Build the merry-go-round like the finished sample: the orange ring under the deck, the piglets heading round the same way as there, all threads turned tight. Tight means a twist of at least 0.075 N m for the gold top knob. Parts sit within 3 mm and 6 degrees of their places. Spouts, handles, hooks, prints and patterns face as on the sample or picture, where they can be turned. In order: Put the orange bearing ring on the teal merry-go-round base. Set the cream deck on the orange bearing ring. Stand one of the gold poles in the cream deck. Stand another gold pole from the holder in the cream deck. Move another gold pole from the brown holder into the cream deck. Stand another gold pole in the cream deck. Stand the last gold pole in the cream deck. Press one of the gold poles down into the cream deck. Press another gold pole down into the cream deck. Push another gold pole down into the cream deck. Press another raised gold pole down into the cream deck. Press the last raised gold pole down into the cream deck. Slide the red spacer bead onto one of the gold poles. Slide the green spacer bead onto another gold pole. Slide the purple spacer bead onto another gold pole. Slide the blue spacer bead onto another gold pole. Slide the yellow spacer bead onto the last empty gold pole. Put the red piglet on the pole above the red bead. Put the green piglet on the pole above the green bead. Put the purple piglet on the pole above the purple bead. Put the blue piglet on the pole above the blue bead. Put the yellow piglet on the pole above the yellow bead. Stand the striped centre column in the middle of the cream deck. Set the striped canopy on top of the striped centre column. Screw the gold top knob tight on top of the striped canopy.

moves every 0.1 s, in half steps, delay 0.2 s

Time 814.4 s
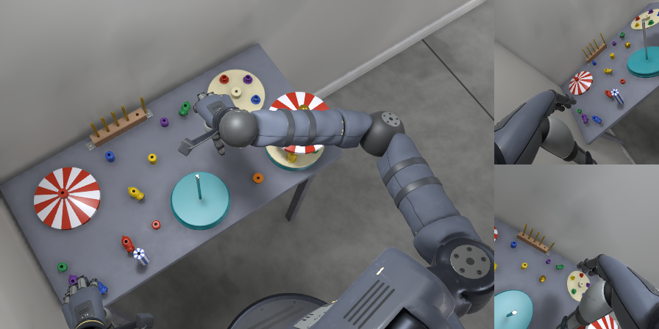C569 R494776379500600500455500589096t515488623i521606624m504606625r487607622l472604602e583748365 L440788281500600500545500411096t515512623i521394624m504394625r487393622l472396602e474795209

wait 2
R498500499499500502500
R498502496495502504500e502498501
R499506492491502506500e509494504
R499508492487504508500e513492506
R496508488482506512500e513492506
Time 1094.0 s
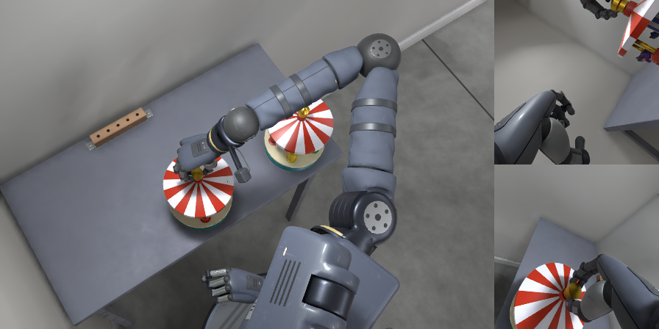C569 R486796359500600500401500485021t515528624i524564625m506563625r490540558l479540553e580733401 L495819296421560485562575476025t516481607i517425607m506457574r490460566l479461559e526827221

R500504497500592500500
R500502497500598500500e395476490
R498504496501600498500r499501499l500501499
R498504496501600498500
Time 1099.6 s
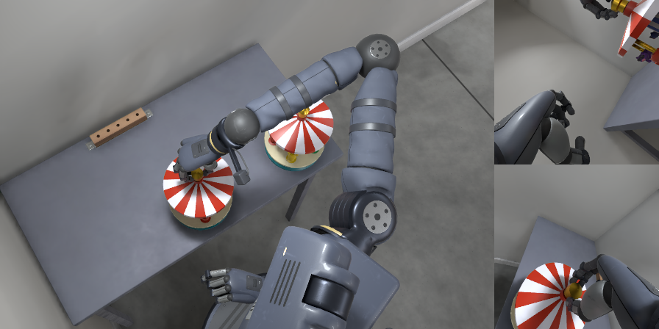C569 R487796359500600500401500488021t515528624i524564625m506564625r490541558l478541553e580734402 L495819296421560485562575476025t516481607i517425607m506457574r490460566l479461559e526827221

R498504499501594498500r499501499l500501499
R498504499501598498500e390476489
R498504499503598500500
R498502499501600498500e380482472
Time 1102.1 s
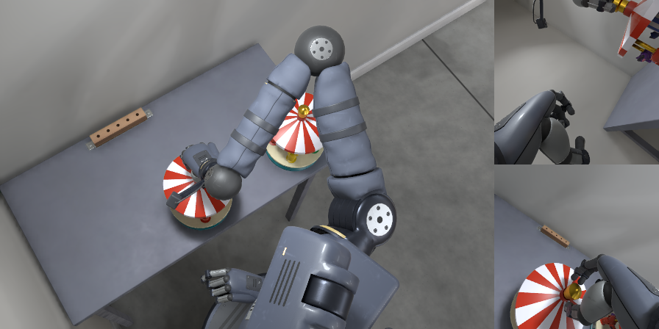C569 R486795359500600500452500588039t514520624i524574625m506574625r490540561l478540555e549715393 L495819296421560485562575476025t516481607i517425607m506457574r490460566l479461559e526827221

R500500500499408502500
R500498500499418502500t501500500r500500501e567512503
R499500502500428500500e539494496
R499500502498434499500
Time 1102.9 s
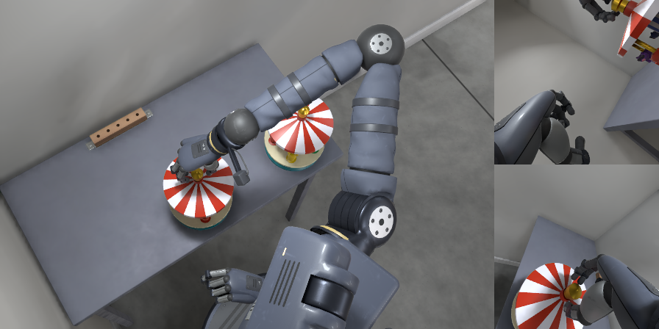C569 R486795358501600500403500476039t515520624i524574625m507574625r490540566l478539559e578722399 L495819296421560485562575476025t516481607i517425607m506457574r490460566l479461559e526827221

R500502500500420500500e474568516
R500500500500412500500t500504500i500495500m500495500
R498500499500406500500
R500500497500408500500t500504500i500495500m500495500
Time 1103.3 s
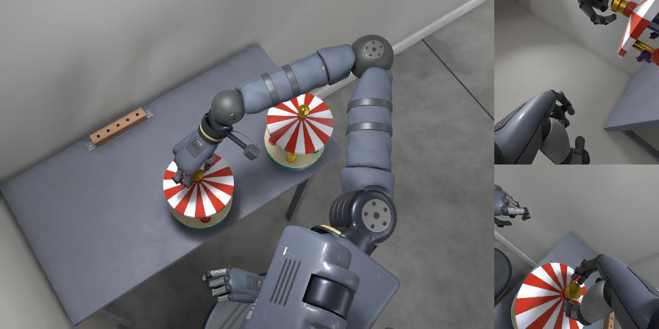C569 R487795359500600500428500431039t515520624i524574625m507574625r490540566l478539559e576737402 L495819296421560485562575476025t516481607i517425607m506457574r490460566l479461559e526827221

R500500497500418500500t500504500i500495500m500495500e433510497
R500500500500440500500i500495500m500495500
R500500500500470500500t500503500i500495500m500495500
R500502500t500504500i500495500m500495500
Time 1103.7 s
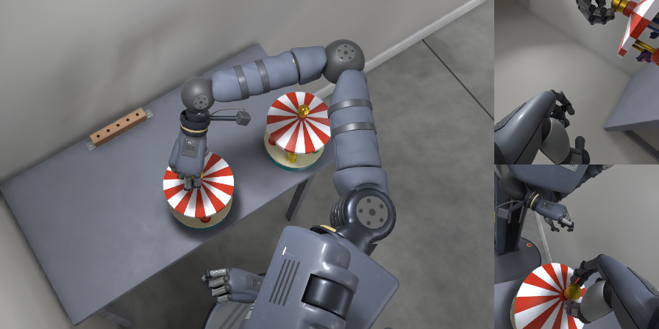C569 R487795359500600500485500401029t515524624i524569625m507568625r490540566l478539559e562742403 L495819296421560485562575476025t516481607i517425607m506457574r490460566l479461559e526827221

R499506502t500499500i500495500m499500500
R498508503500514500500t500506499i499497499m500497499
R499508502500542500500t501515496i498494498m499493497r500500497l501500498e537492504
R500504503502568501500t502524493i498490496m500489495e561484504
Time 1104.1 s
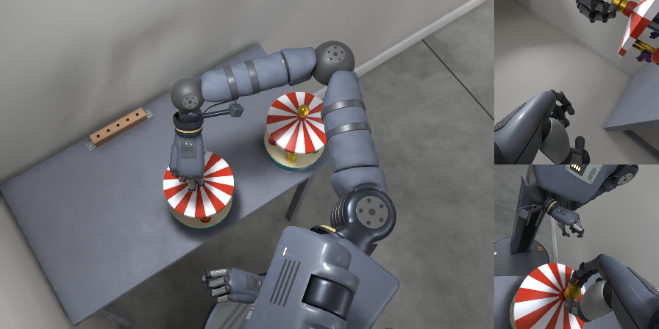C569 R486795359500600500499500400024t515525624i524564626m507565626r490540566l478539559e558742402 L495819296421560485562575476025t516481607i517425607m506457574r490460566l479461559e526827221

R500502503502586501500t502522493r500500497l501501497
R502502501500592500500t502522493i498488496m500489496r500500497
R502502501500588500500r500500497l501500498e559474495
R500502500499582502500l500500498e545462492
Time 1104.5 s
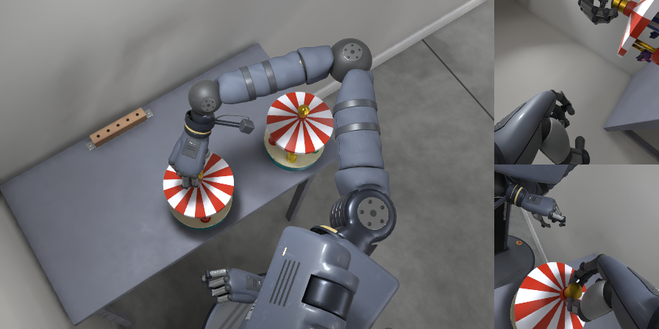C569 R486796359500600501456501410021t515528624i524564625m506564625r490540563l479540557e569740403 L495819296421560485562575476025t516481607i517425607m506457574r490460566l479461559e526827221

R500502500499576502500r500500497l500500498
R501502498500572500500
R501502498500572500500r500501497l500501498e504496498
R501502498500574500500
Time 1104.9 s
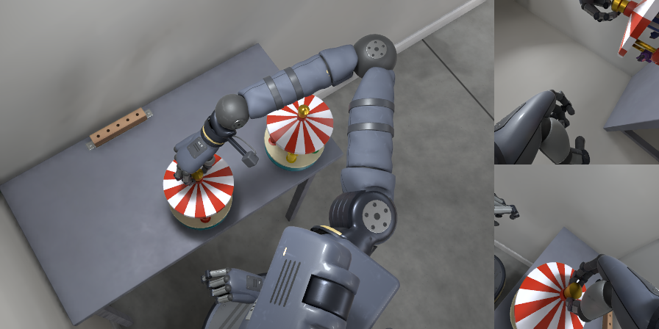C569 R486796359500600500412500452021t515528624i524564625m506564625r490540560l479540555e579734402 L495819296421560485562575476025t516481607i517425607m506457574r490460566l479461559e526826221

R501502498500578500500
R501502498500584500500r500501498l500501498
R501502498500592500500
R500502497500598500500
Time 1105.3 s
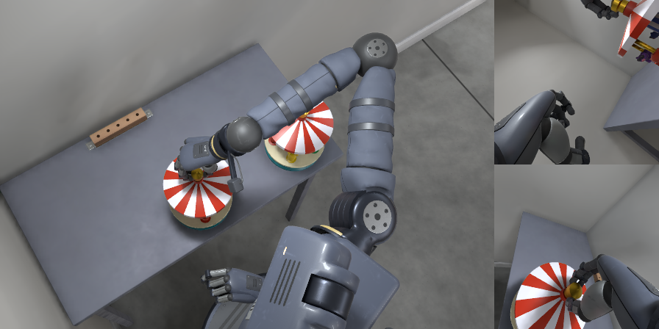C569 R487796359500600500400500506021t515528624i524564625m506564625r490541558l478541553e577733402 L495819296421560485562575476025t516481607i517425607m506457574r490460566l479461559e525827221

R500502497501600498500r499502499e381476482
R500502497501598498500
R500502497501598498500e385484466
R500502497500600497500e397478459
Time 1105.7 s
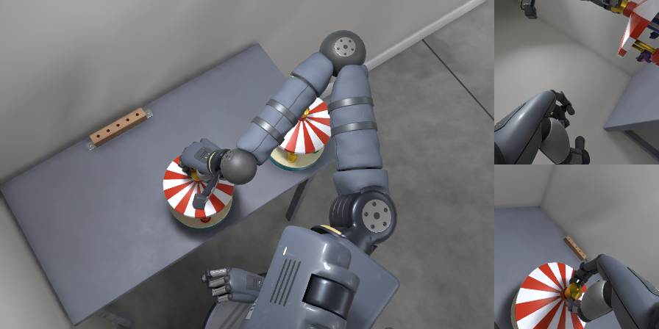C569 R487796359499600499428500569021t515528624i524564625m506564625r490542556l478542551e558730400 L495819296421560485562575476025t516481607i517425607m506457574r490460566l479461559e526827221

R498502496500598497500e409448446
R497502498501590498500e428438442
R498502499501580498500e446448448
R498502499500556497500
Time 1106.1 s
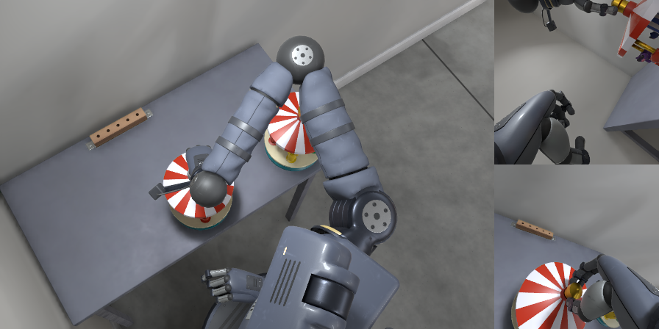C569 R487796359499600499492500600021t514528624i524564625m506564625r490543556l478542551e537723392 L495819296421560485562575476025t516481607i517425607m506457574r490460566l479461559e526827221

R498502499
R498502499498506499500
Rt505521493
Rt505520494
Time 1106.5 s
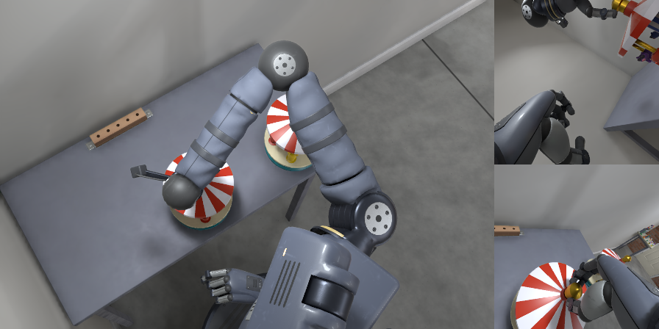C569 R486796359500600500532500595021t514528624i524564625m506564625r490543556l478542551e530717385 L495819296421560485562575476025t516481607i517425607m506457574r490460566l479461559e526827221

R498498499t502510498i499494499m500495498
R498496499t499500500i499500500m500500501
R498494499t499498500i500502500m500502500
Rt500498500i500503500m500503500
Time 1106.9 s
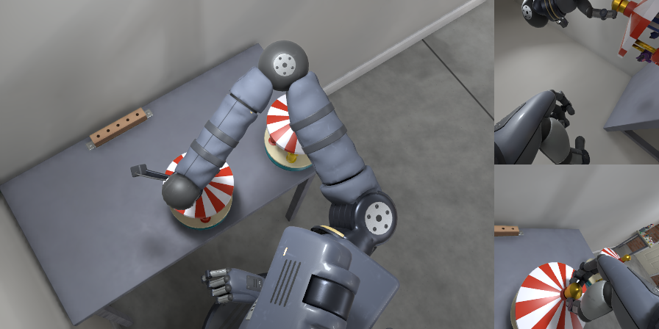C569 R487796359500600500533500594021t515528624i524564625m506564625r490543556l478542551e530717385 L495819296421560485562575476025t516481607i517425607m506457574r490460566l479461559e526827221

R501496498500482500500t500497499i500504499m500504499
R501498498500454500500t501493500i500507500m500509499r500498502l500499502e523488509
R500500500500428500500t501494500i500507500r500499504
R502500501500412500500m500505500r500498507l501498506
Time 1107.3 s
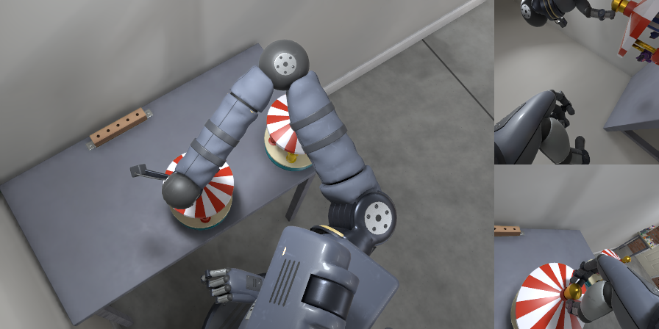C569 R486796359500600500528500596027t514525624i524567625m506567626r490543556l478542551e530716385 L494819296421560485562575476025t516481607i517425607m506457574r490460566l479461559e526827221

R502500501500404500500l501499503e576498534
R503500500500402500500l501498504
R501500498500402500500r500500502l501499503
R500500500500402500500r500500502e611524534
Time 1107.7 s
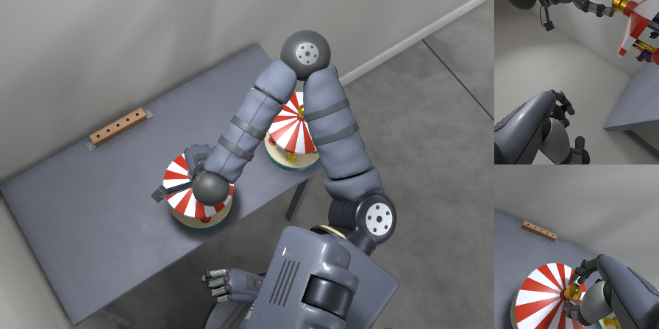C569 R486796359500600500467500595040t515519624i524574625m506575625r490541562l478540556e542715391 L495819296421560485562575476025t516481607i517425607m506457574r490460566l479461559e526827221

R502500501500404500500r500500502l500500502
R503500500500406500500r500500502
R500500500500412500500l500500501e577518508
R499500502498424499500e551496497
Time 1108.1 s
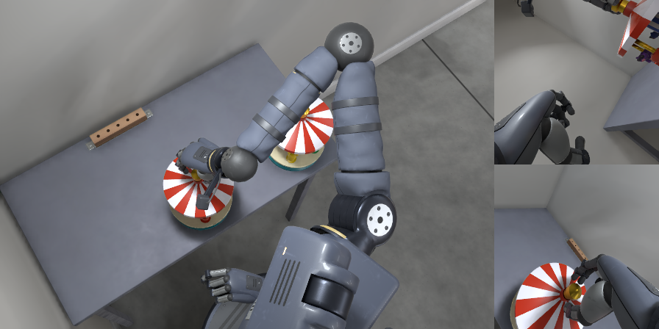C569 R487796359500600500413500549040t515519624i524574625m506575625r490541564l479539559e565720398 L495819296421560485562575476025t516481607i517425607m506457574r490460566l479461559e526827221

R497500500497432500500
R497500500497436500500
R499498502499438502500e512540511
R499500502502438501500e508564520
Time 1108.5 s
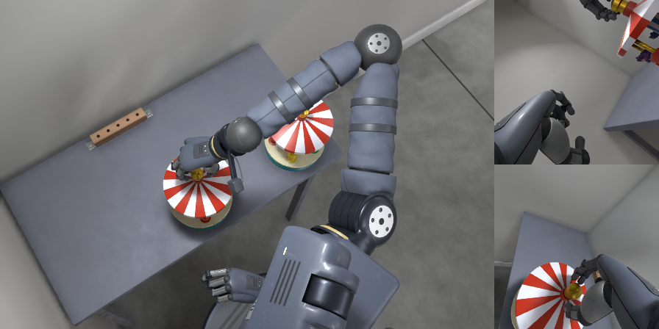C569 R487796359501600501400501498040t515519624i524574625m506575625r490541566l479539559e577721398 L495819296421560485562575476025t516481607i517425607m506457574r490460566l479461559e526827221

R502502501500434500500e496574519
R500500500500426500500e481572516
R500500500500416500500t500504500i500496500m500496500
R500500500500408500500t500505500i500495500m500495500
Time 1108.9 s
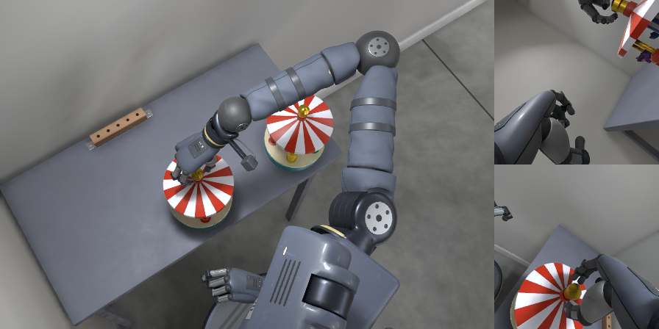C569 R487796359500600500415500447040t515519624i524574625m506575625r490541566l479539559e578732401 L495819296421560485562575476025t516481607i517425607m506457574r490460566l479461559e526827221

R498500499500406500500m500495500
R500500497500414500500t500504500i500495500m500495500
R500500497500428500500t500503500i500495500m500495500e437504495
R500500500500458500500t500503500i500495500m500495500
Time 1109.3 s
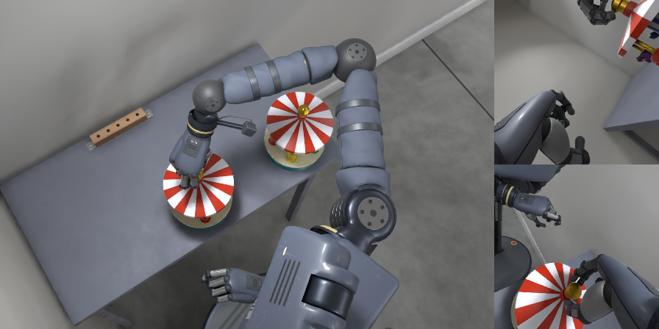C569 R487796359500600500465500406032t515523624i524570625m506570625r490541566l479539559e567741403 L495819296421560485562575476025t516481607i517425607m506457574r490460566l479461559e526827221

Rt500504500i500495500m500495500
Rt500499500i500499500m500495500
Rt501507499i499497499m500497499l500500499
R500502500500500500500t501516496i499493498m500493497r500500497l501500498
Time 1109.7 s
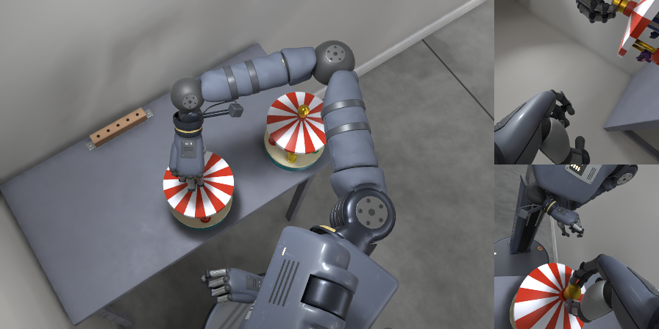C569 R486796359500600500498500400024t515525624i524565626m506565626r490541566l479539559e559742402 L494819296421560485562575476025t516481607i517425607m506457574r490460566l479461559e526827221

Rt502523493i498489497m499490495l501500497
Rt502518494i499491497m500492496r500500497
R500504500t502520494i499489497m500490496r500500497l501501497
R500508500500504500500
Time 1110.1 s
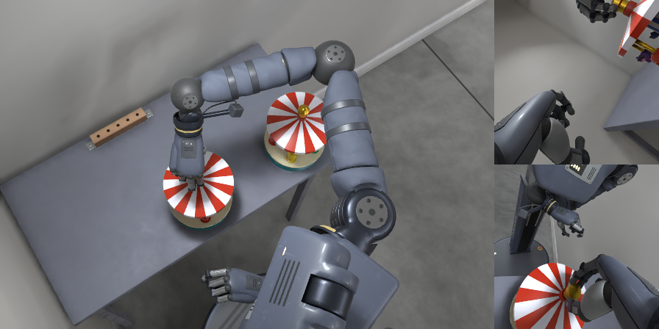C569 R486796359500600500498500400022t515527624i524564625m506564625r490541564l479539558e559742402 L495819296421560485562575476025t516481607i517425607m506457574r490460566l479461559e526827221

R500508500500528500500t502521494r500500497l500500498
R502508501500556500500t502523493i498489497m499489496r500501497l500500498
R502508501501578498500l500500498e564488503
R502510501501590498500r500501497l500501498e569480499
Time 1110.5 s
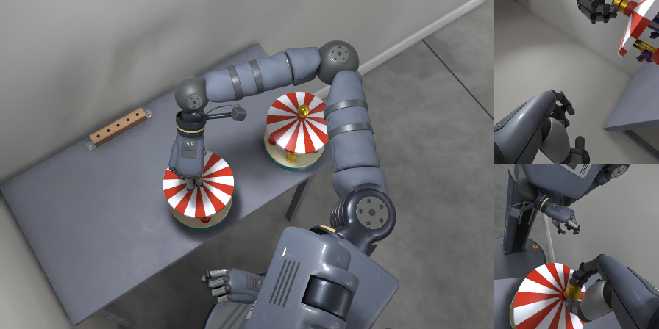C569 R486796359500600500484500401021t515527624i524563625m507563625r490541560l479539555e561742403 L495819296421560485562575476025t516481607i517425607m506457574r490460566l479461559e526827221

R500508500500590500500e566480497
R500508500499584502500e549470493
R500508500500578500500t504523493r500501498l500501499
R500508500500574500500
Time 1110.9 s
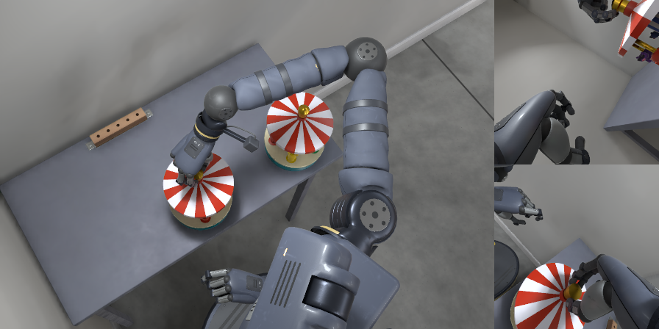C569 R486796359500600500429500430021t514527624i524563625m506563625r490542557l478540552e574738403 L495819296421560485562575476025t516481607i517425607m506457574r490460566l479461559e526827221

R500508500500572500500e509476494
R501510498500570500500e493476495
R501510498500572500500e480484498
R501508498498574499500e464492499
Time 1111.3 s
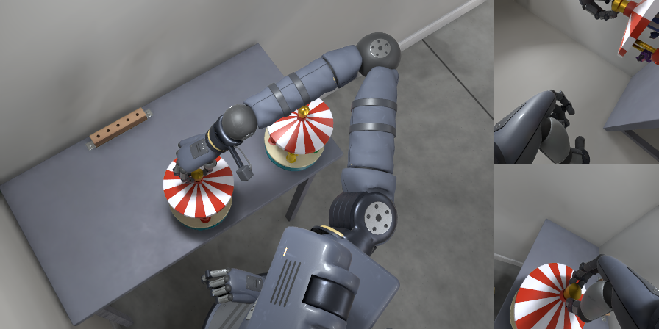C569 R486796359500600500404500471021t515527624i524563625m506563625r490542556l478541551e579732401 L495819296421560485562575476025t516481607i517425607m506457574r490460566l479461559e526827221

R501508498498582499500e444490500
R500510500500588500500e420484495
R498508499500586500500
R498508499501580498500
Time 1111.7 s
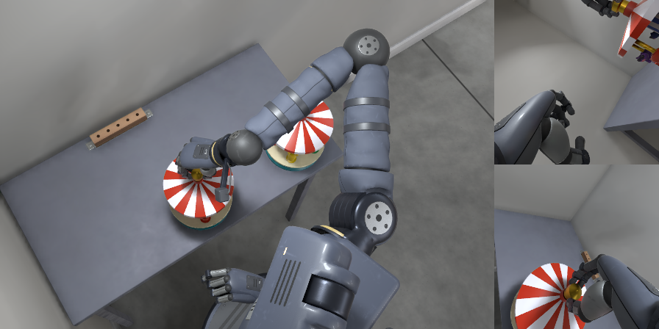C569 R486796359500600500406500534020t513527624i524563625m506563625r490542556l478541551e573728401 L495819296421560485562575476025t516481607i517425607m506457574r490460566l479461559e526827221

R500508500501572498500t508523493r500501500
R502508501501564498500e422488479
R502508501500560500500t514523493m499487495e432490479
R503508502498556499500t516522493e440494477
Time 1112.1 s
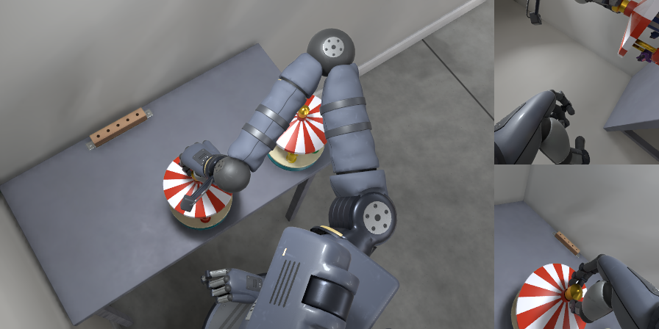C569 R486796358499600500438499578019t507528623i525561625m507565625r490543556l478541551e554725398 L495819296421560485562575476025t516481607i517425607m506457574r490460566l479461559e526827221

R502506501500554497500t518522494e445500481
R500506500501548498500t520522493i497490496
R498506499500532500500
hold
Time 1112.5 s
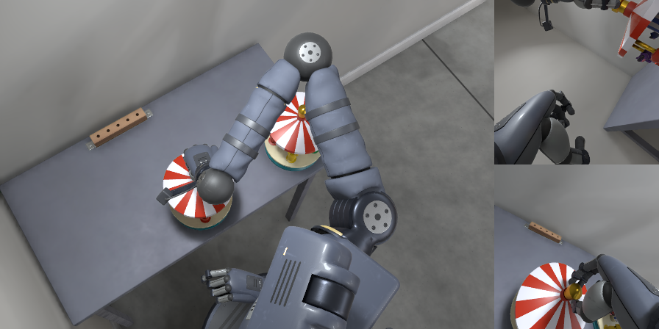C569 R486796359500600500468500595018t506530622i525562625m506563625r490543556l478541551e542724394 L495819296421560485562575476025t516481607i517425607m506457574r490460566l479461559e526827221

Rt515521493i496485494m500497498
hold
R496504502t511516495i497487496m500499499
R494498501t503505499i500496499m500500501
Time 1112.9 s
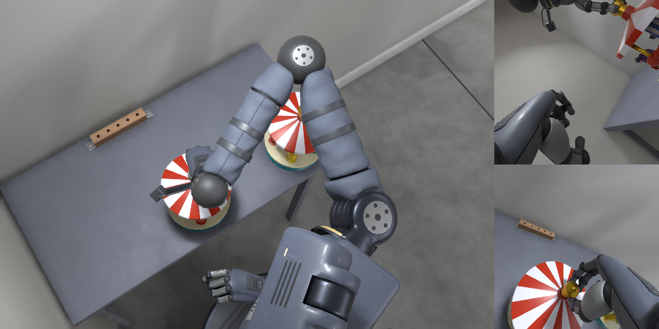C569 R487796358500600500481500598016t512530623i525564625m506557623r490543556l478541551e539724393 L495819296421560485562575476025t516481607i517425607m506457574r490460566l479461559e526827221

R493494503t499499500i501501500m500501501
R490494500t498498500i501502500m500503501
R491494496500496500500t498498499i501504500m500504500
R493496495500472500500t500498499i500505500m500505500
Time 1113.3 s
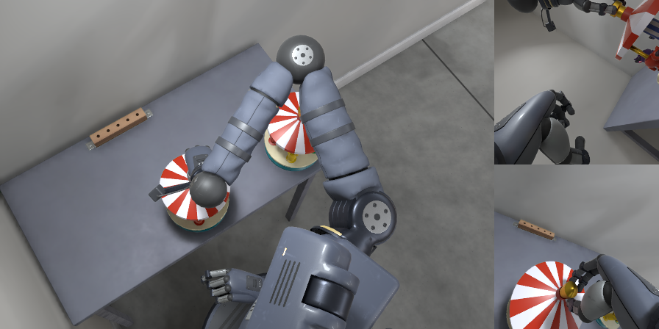C569 R486796358500600500481500598019t512527624i525565625m506557623r490543556l478541551e539724393 L494819296421560485562575476025t516481607i517425607m506457574r490460566l479461559e526827221

R495498497500442500500t503492500i499508500m500515501r500498503l500499502e548498519
R498500499500418500500t504491501m500516501l501498505
R502500501500406500500t503495501i499504500m500514501r500498507l500499504e602516535
R503500502499400502500m500504501r500500504e617518528
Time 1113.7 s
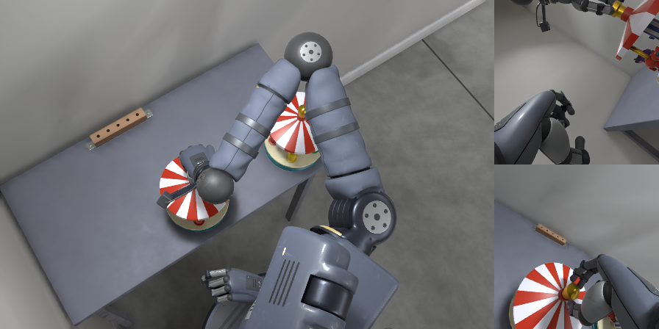C569 R485795358501600500454500589033t512522623i525572625m506568624r490542557l478541552e543723395 L494819296421560485562575476025t516481607i517425607m506457574r490460566l479461559e526827221

R502500501499400502500t501506501i499495500m501497501r500499506l500500505
R501500498499408502500l501499504
R500500500500414500500i500495500m500495500e573510505
R500502500500420500500t500505500i500495500m500495500
